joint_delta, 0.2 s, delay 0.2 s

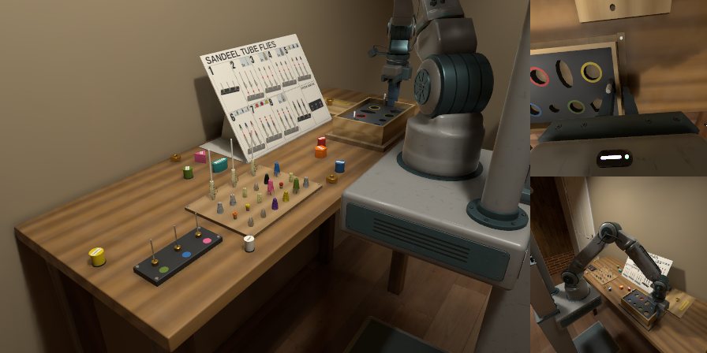R joints 48 41 -15 99 15 43 -69, 335 -454 66, 0 1 -100, -2 -100 -1, 16. Torso joints 561. Base. Camera -131 835 480, 54 -71 -46, -80 -60 -3

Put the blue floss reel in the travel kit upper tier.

R449414475562470529550526 B500500500
